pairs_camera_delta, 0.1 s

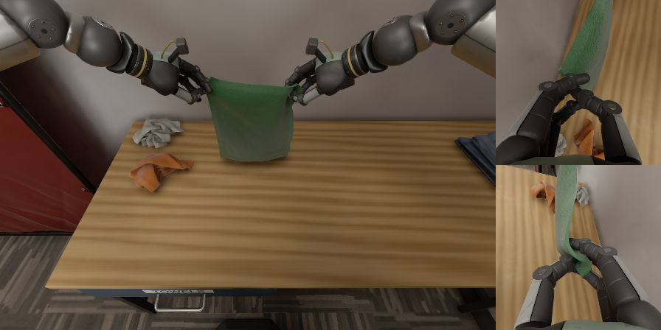R 113 -186 562, -63 12 77, 15 -95 27, 0, tips 0 -4 144, 23 -8 142, 0 13 150, -23 -8 142. L -116 -187 561, 63 10 77, 16 95 -26, 0, tips 0 -3 140, 23 7 142, 0 -14 150, -23 9 141. Base. Head 0 49. Camera 1443, 0 -66 -75

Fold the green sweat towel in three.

R: position x=+1 y=+43 z=+1 rotation rx=-1.5 ry=+0.4 rz=-1.0 thumb thumb_x=+0 thumb_y=+18 thumb_z=-11 index index_x=+0 index_y=-1 index_z=-1 middle middle_x=+0 middle_y=-22 middle_z=-9 ring ring_x=+0 ring_y=+0 ring_z=+0 | L: position x=+0 y=+43 z=+1 rotation rx=-2.0 ry=-0.4 rz=+1.0 thumb thumb_x=+0 thumb_y=-9 thumb_z=-5 index index_x=+0 index_y=+0 index_z=-1 middle middle_x=+0 middle_y=+22 middle_z=-10 ring ring_x=+0 ring_y=-1 ring_z=+0 | base forward=+0 left=+0 turn_left=+0.0 | head pan=+0.0 tilt=+0.1
